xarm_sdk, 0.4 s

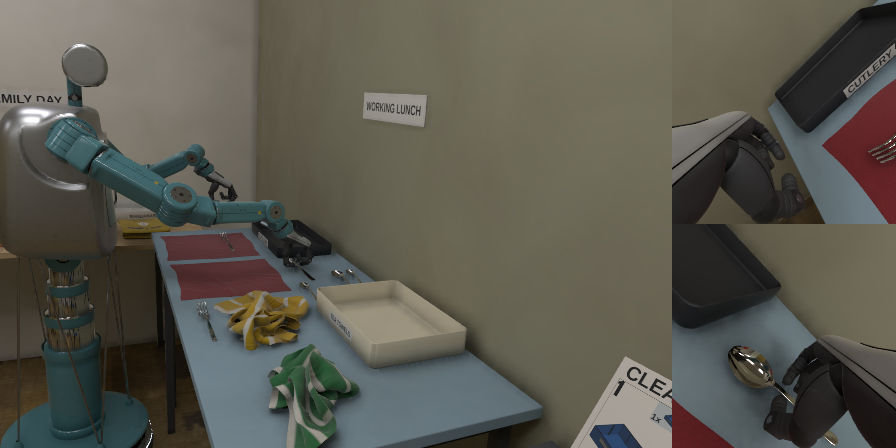R 676 -251 8, 0 0 -100, 99 11 0, 8, tips 18 30 106, 18 63 107, 6 44 74. L 536 269 104, 0 0 -100, -100 0 0, 11, tips 17 -28 106, 18 -66 108, 7 -44 74. Base. Camera 160 -1744 551, 38 89 -24, 92 -38 5
right.set_servo_cartesian([676.2, -251.2, 7.8, 179.9, -0.2, 96.3])
right.set_gripper_position(74)
right.move_thumb(17.5, 30.1, 106.4)
right.move_index(17.9, 63.5, 107.4)
right.move_middle(6.3, 43.5, 74.3)
left.set_servo_cartesian([536.3, 268.7, 103.5, 179.9, 0.0, -89.8])
left.set_gripper_position(102)
left.move_thumb(17.1, -28.1, 106.0)
left.move_index(17.6, -65.7, 107.6)
left.move_middle(6.5, -43.5, 73.7)
base.move(0.0, 0.0, 0.0)

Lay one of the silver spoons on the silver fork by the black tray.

right.set_servo_cartesian([676.2, -251.2, 3.8, 179.9, -0.2, 96.3])
right.move_thumb(18.2, 30.5, 106.1)
right.move_index(17.9, 63.5, 107.3)
right.move_middle(6.7, 43.6, 74.1)
left.set_gripper_position(103)
left.move_thumb(17.0, -28.1, 106.0)
left.move_index(18.3, -65.3, 107.5)
left.move_middle(6.5, -43.6, 73.0)
